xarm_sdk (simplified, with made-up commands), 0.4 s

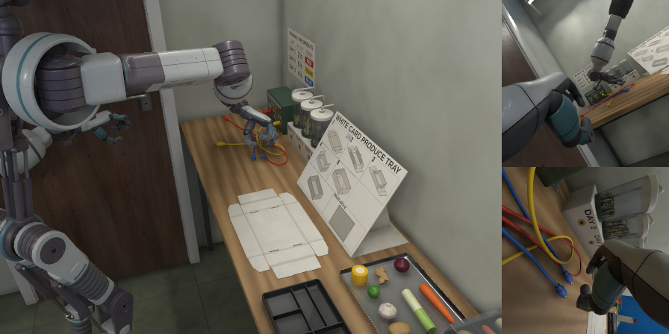R 704 -380 859, -58 -33 -75, 47 -88 2, 16, tips 24 33 133, 26 84 135, 9 54 93. L 477 110 928, 54 -46 -71, -54 46 -71, 16, tips 24 -32 133, 26 -84 135, 8 -54 93. Base. Camera -654 -1138 1730, 73 44 -53, 48 -87 -6
right.set_servo_cartesian([703.8, -380.3, 859.5, 178.5, 41.5, 27.2])
right.set_gripper_position(113)
right.move_thumb(24.1, 32.8, 133.1)
right.move_index(25.8, 83.6, 134.9)
right.move_middle(8.8, 54.4, 92.5)
left.set_servo_cartesian([476.8, 109.8, 927.6, -134.9, -0.3, -130.6])
left.set_gripper_position(115)
left.move_thumb(24.3, -32.5, 133.4)
left.move_index(25.9, -83.6, 135.3)
left.move_middle(8.5, -54.4, 92.5)
base.move(0.0, 0.0, 0.0)

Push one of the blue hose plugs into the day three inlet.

right.set_servo_cartesian([704.3, -381.3, 835.1, 178.0, 42.7, 27.3])
right.set_gripper_position(112)
right.move_thumb(24.1, 32.0, 133.2)
right.move_index(25.8, 83.7, 134.8)
right.move_middle(9.0, 54.4, 92.7)
left.set_servo_cartesian([476.0, 109.5, 927.8, -134.8, -0.3, -130.7])
left.move_thumb(24.4, -32.4, 133.4)
left.move_index(26.4, -83.2, 134.5)
left.move_middle(8.5, -54.2, 92.6)
base.move(0.1, -0.3, 0.0)
